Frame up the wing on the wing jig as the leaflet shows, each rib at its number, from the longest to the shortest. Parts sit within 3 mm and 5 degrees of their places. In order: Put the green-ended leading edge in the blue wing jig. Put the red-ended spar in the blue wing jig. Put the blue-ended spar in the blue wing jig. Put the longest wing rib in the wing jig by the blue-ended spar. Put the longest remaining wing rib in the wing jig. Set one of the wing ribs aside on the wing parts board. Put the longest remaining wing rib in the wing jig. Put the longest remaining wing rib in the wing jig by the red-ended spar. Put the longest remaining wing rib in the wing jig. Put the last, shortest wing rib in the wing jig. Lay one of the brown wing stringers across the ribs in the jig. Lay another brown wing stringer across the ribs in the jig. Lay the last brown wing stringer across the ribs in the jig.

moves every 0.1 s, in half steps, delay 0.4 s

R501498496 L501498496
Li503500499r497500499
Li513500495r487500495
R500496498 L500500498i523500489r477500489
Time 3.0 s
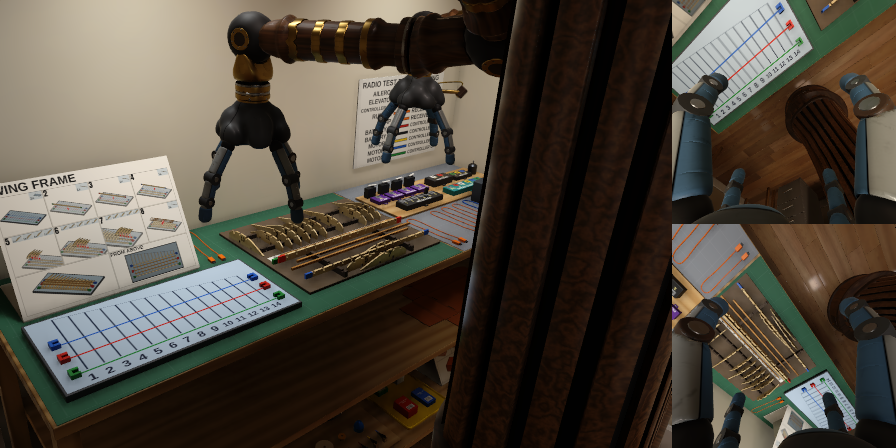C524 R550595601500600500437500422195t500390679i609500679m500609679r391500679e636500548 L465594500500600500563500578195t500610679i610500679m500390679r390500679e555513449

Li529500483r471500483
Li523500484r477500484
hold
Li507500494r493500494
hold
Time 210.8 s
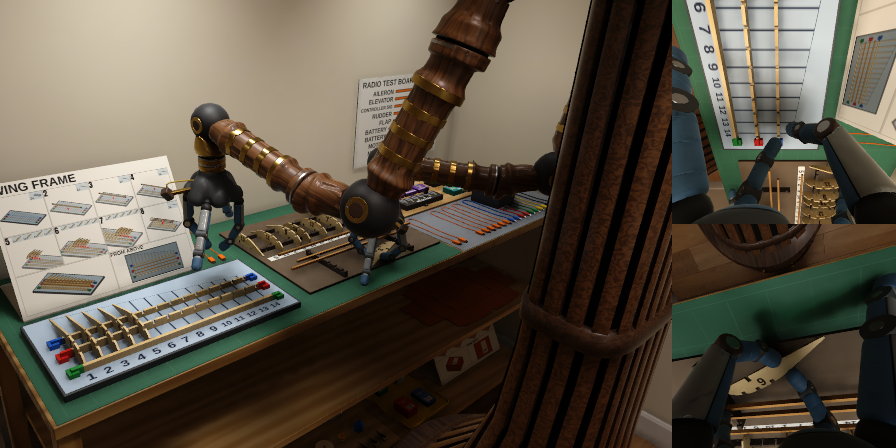C524 R534675605502600508404500528017t500482663i639500663m500519663r359500661e636601581 L436644552500600500400500505016t500517679i646500657m500482679r355500659e519594494

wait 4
R502502502
R502500500
R502496500t500504497m501494497r508500506
R500490498
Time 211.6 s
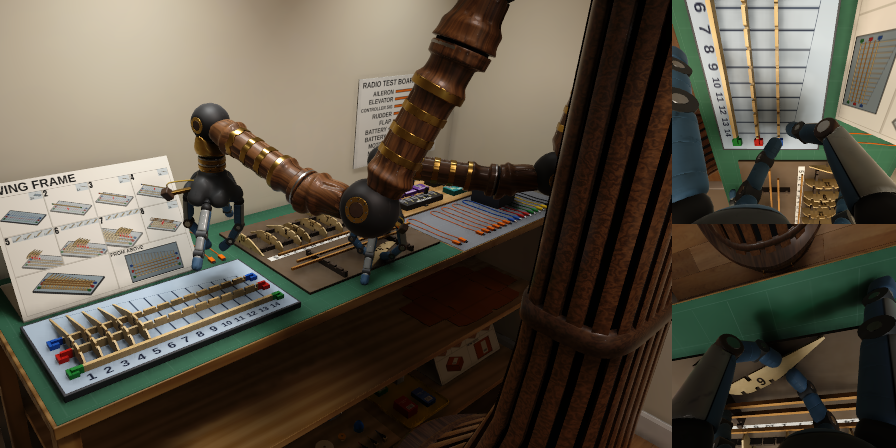C524 R534675605502600508404500528017t500482663i638500664m499519663r360500663e636601581 L436644552500600500400500505016t500517679i646500657m500482679r355500659e519594494

R500484498r508500505
R500480498r508500505
R502476498r508500505
R502474500r508500505
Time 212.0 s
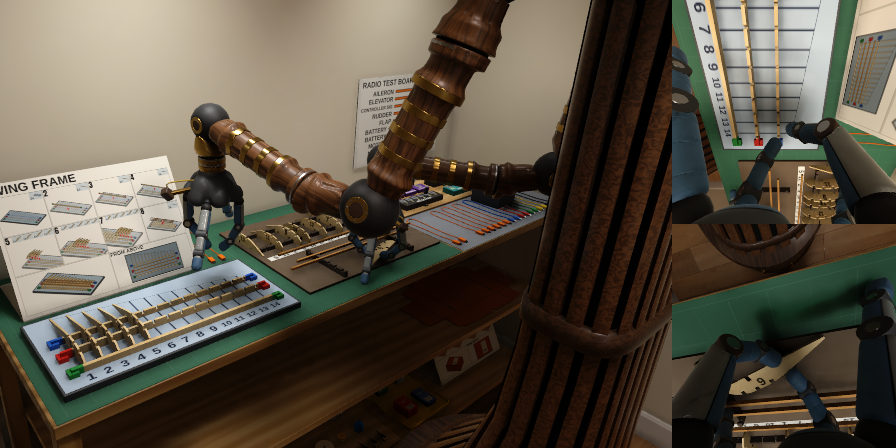C524 R534673605503600509404500528017t500482663i634500667m500519663r366500667e635601581 L435644552500600500400500505016t500517679i646500657m500482679r355500659e519594494

R502484500
R502494500
hold
hold
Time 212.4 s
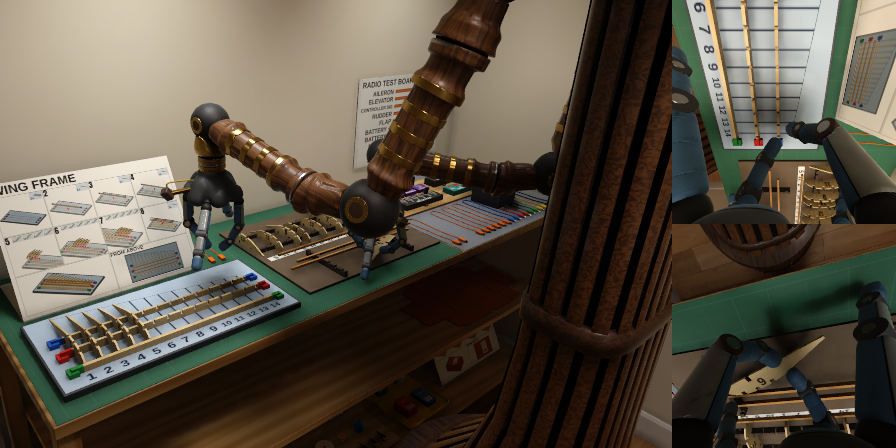C524 R534669604503600509404500528017t500482663i632500669m500519664r375500673e635601581 L436644552500600500400500505016t500517679i646500657m500482679r355500659e519594494

R502486500
R502468500
R502448502
R502434502
R502426500
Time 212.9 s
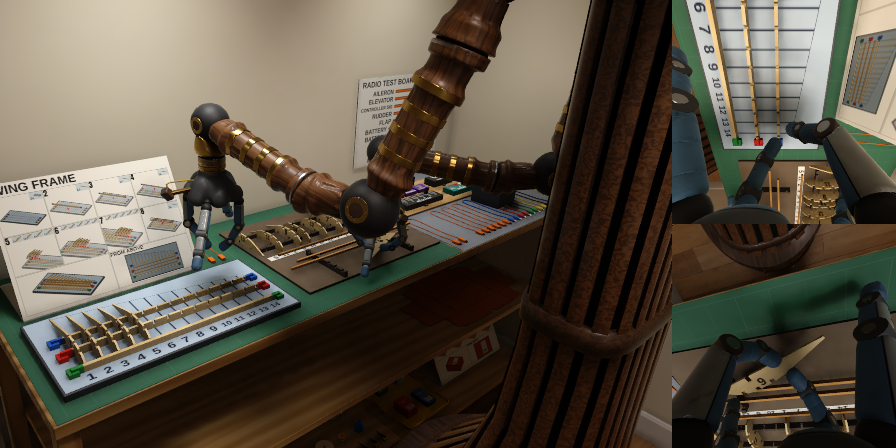C524 R534668604503600509404500528017t500482663i632500669m500519664r378500675e635601581 L436644552500600500400500505016t500517679i646500657m500482679r355500659e519594494

R502426500501500504500
R502438502503496514500
R505452503505494523500
R506462507504494528500
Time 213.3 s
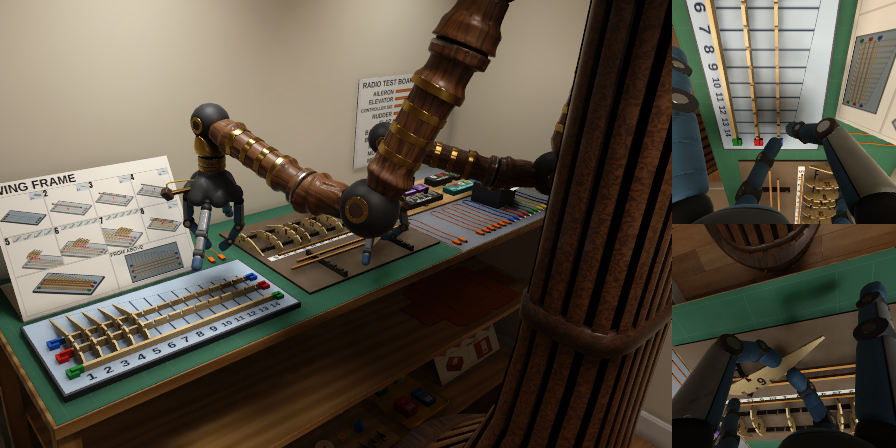C524 R534656604502600509404500528017t500482663i632500669m500519663r378500675e634601581 L436644552500600500400500505016t500517679i646500657m500482679r355500659e519594494

R505470511504494528500
R501476514506494529500
R500480516506494529500
R500482518506494529500
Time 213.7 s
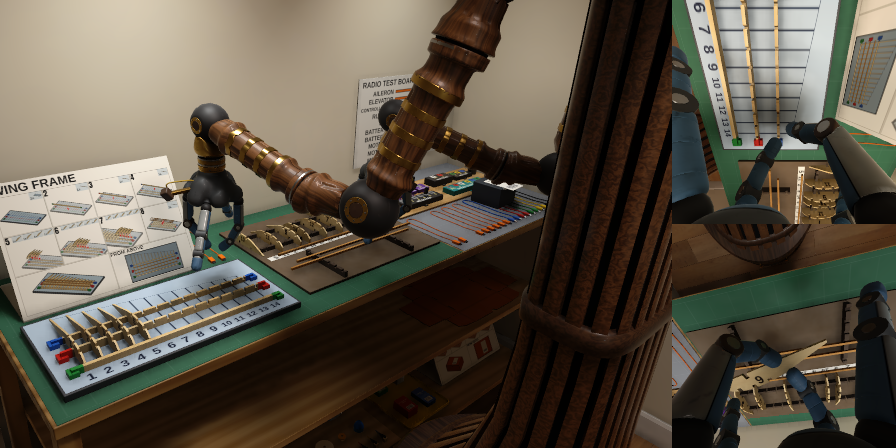C524 R534643605489599511404487524016t500482663i632500669m500518663r378500675e642602579 L435644552500600500400500505016t500517679i646500657m500482679r355500659e519594494

R500486518506494529500
R500490520506492529500e559496491
R499494523506494529500
R498498521507494531500
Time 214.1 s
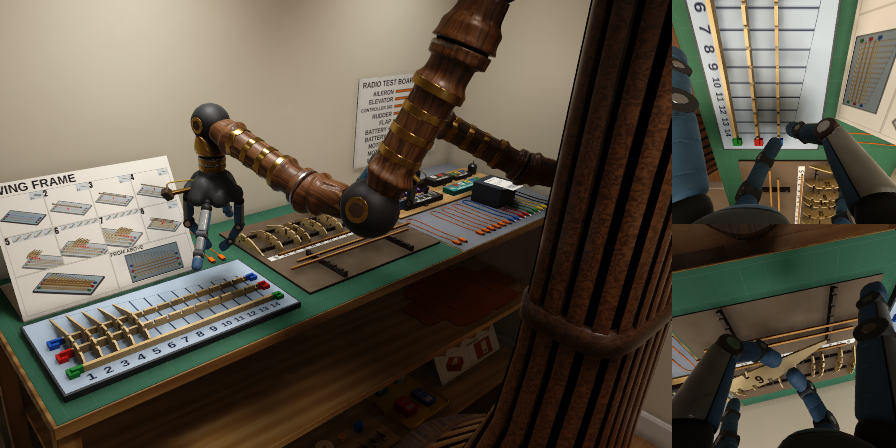C524 R532638608468594514408466519016t500482663i632500669m500518663r378500675e654602576 L436644552500600500400500505016t500517679i646500657m500482679r355500659e519594493

R499500523509494531500
R499500523508494529500
R498500521506494529500
R498502521507494531500
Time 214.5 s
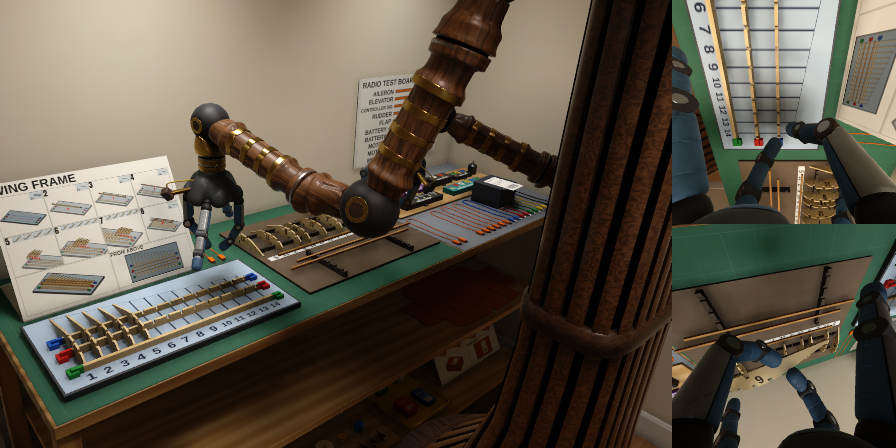C524 R531635613448584516417446512016t500482663i632500669m500518663r378500675e667601574 L436644552500600500400500505016t500517679i646500657m500482679r355500659e519594494

R498504521507494531500
R501504522506494529500
R498502521508494529500
R497502523509496531500
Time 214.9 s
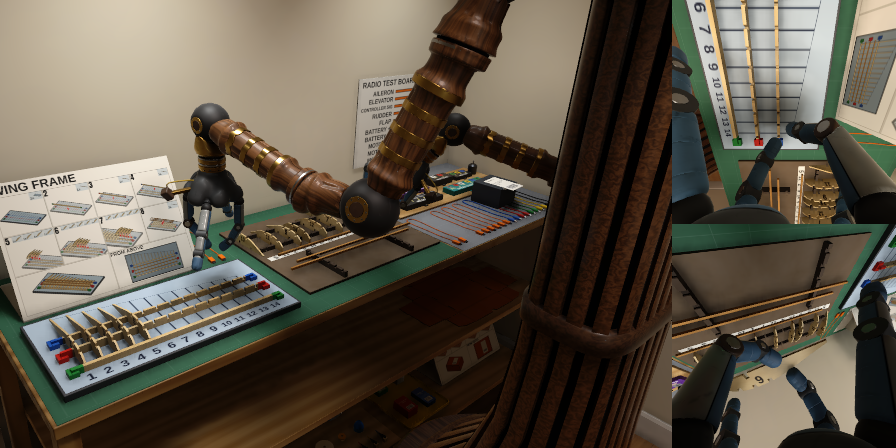C524 R529635618430570517430429505016t500482663i632500669m500518663r378500675e677599571 L436644552500600500400500505016t500517679i646500657m500482679r355500659e519594493

R499504523507496531500
R499504523506494529500
R497504523508494529500
R498504517507496523500
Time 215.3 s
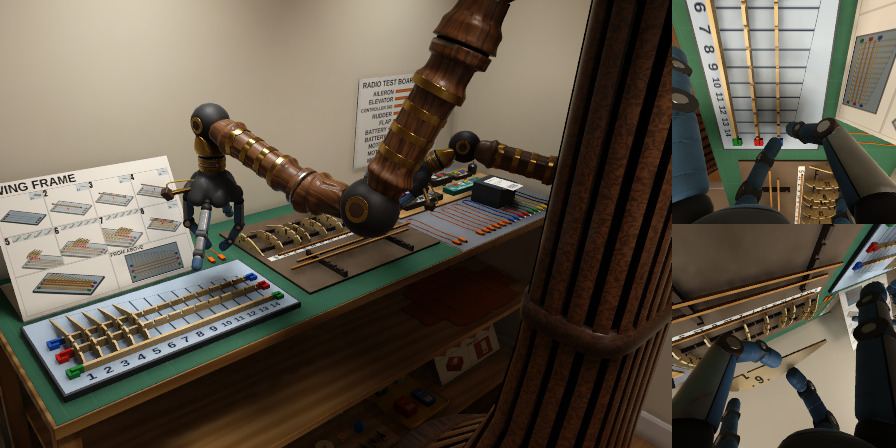C524 R527635623416552517447415498016t500482663i632500669m500518663r378500675e684597572 L436644552500600500400500505016t500517679i646500657m500482679r355500659e519594494

R501502512503498516500
R502500510503500512500
R501502506502498510500
R500502508502498510500
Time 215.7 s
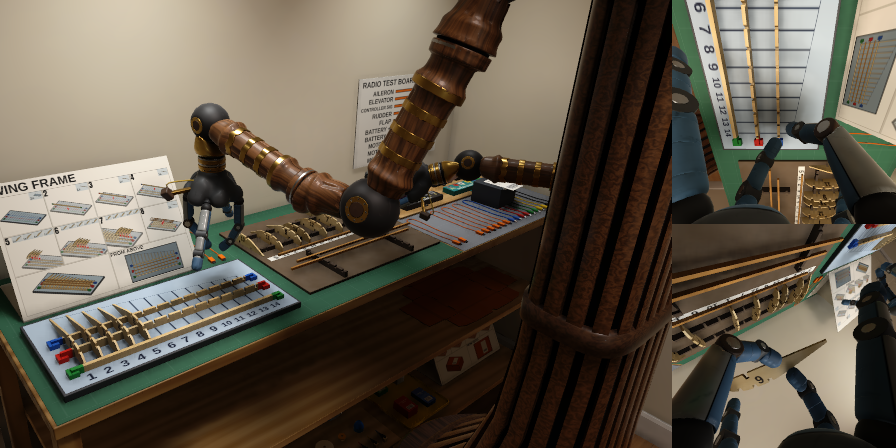C524 R526635628407532516467406491016t500482663i632500669m500518663r378500675e689595583 L436644552500600500400500505016t500517679i646500657m500482679r355500659e519594493

R500502510505500511500
R502502510505500511500
R498498511502498510500
R497498513502498510500e491480580
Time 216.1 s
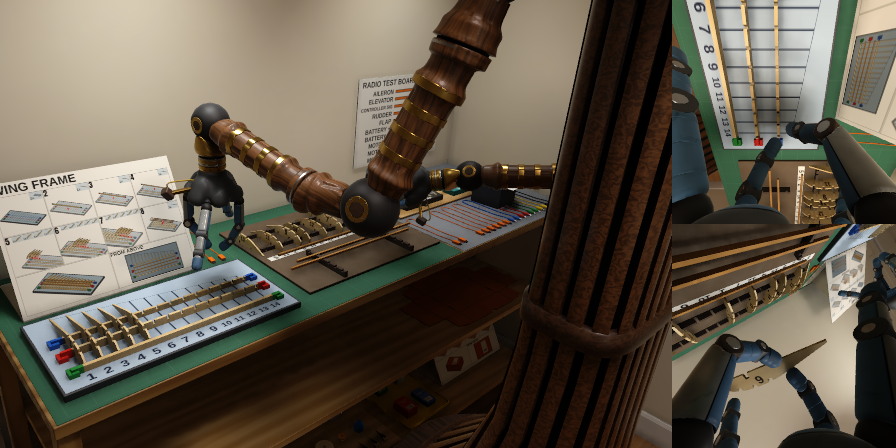C524 R526635630404523515475404489016t500482663i632500669m500518663r378500675e691593596 L436644552500600500400500505016t500517679i646500657m500482679r355500659e519594493

R498500511504500509500e487480572
R498500511505500511500e482482565
R496500521506498517500e470482566
R493500526505496521500e460486562
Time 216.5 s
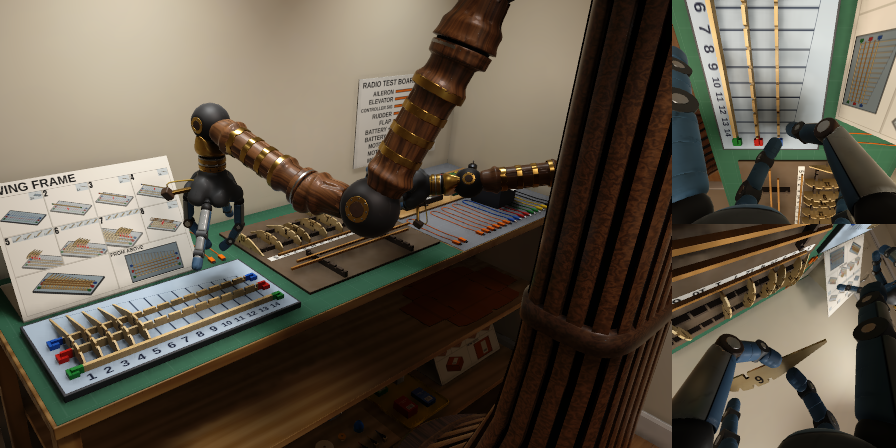C524 R525635633402515515483402487016t500482663i632500669m500518663r378500675e691589613 L436644552500600500400500505016t500517679i646500657m500482679r355500659e519594494

R495498522504496518500e465494538
R497500513503498512500e478500513
hold
R502498500
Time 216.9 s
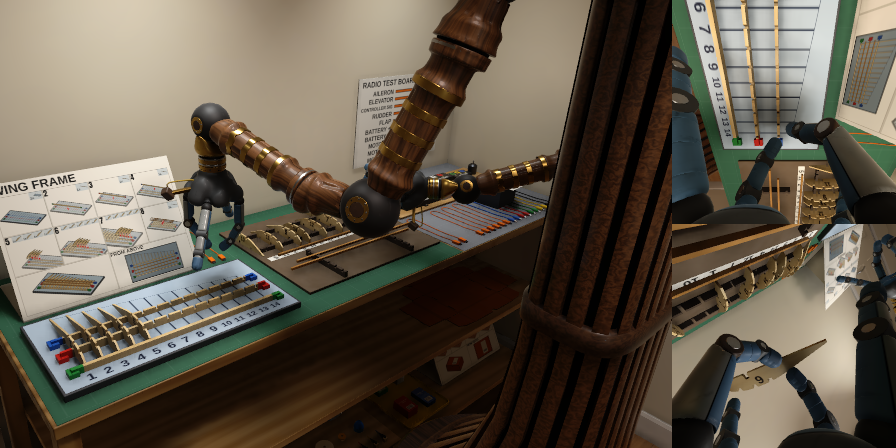C524 R524635637401504514493402483016t500482663i632500669m500518663r378500675e685585627 L436644552500600500400500505016t500517679i646500657m500482679r355500659e519594493

hold
hold
R502500500502500500500t500503498m502494496 L510496510
R502500500504500499500e500506490 L521492520
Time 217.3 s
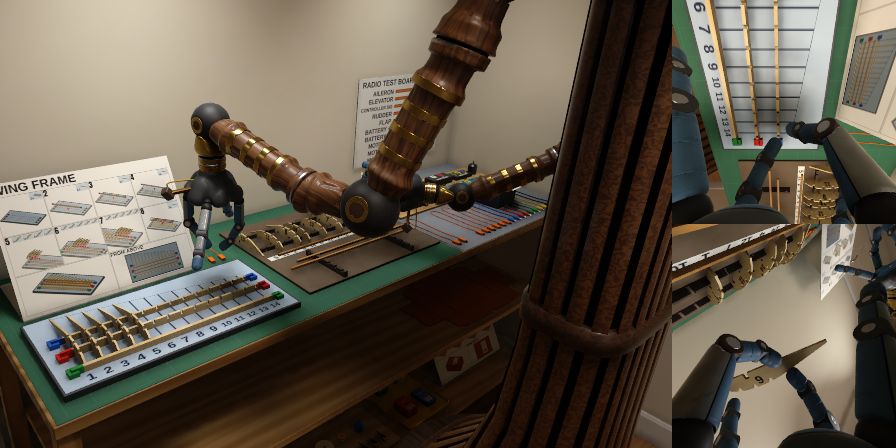C524 R523635640401497513501402482016t500482663i632500669m500518663r378500675e683585629 L436644552500600500400500505016t500517679i646500657m500482679r355500659e519594493

R502498500504500499500e500508484 L532486534
R502498498506500501500e499508486 L545480547
R502498500506500501500e499508488 L559476565
R502500500506500499500m500494496e499506488 L571474579
